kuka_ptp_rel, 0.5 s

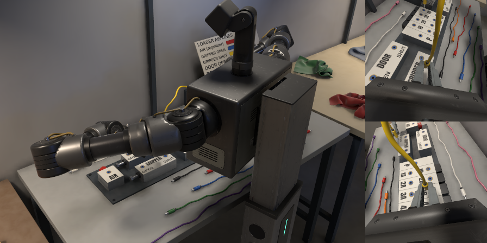R joints 91 74 -121 135 -22 0 -118, 368 -229 118, 18 73 -66, 97 -24 0, 12. L joints 78 47 -102 136 -32 -10 -110, 341 74 117, -5 -75 -66, -100 6 0, 12. Torso joints 729. Base. Camera -474 985 1002, 52 -68 -53, -79 -61 0

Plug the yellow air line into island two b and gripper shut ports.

R: PTP_REL {A1 -2.12, A2 -4.38, A3 0.57, A4 -1.16, A5 2.16, A6 -2.68, A7 1.24}
R: GRIP(0.1)
L: PTP_REL {A1 -1.58, A2 -3.41, A3 0.38, A4 -2.27, A5 0.69, A6 -1.23, A7 0.02}
L: GRIP(0.2)
